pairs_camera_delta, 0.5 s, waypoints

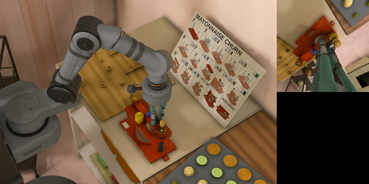R 62 97 1571, -1 64 77, 60 62 -51, 18. Base. Camera 2265, 0 -64 -77

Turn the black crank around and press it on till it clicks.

position x=+0 y=+2 z=+2 grip=-9 | base forward=+0 left=-1 turn_left=+0.0
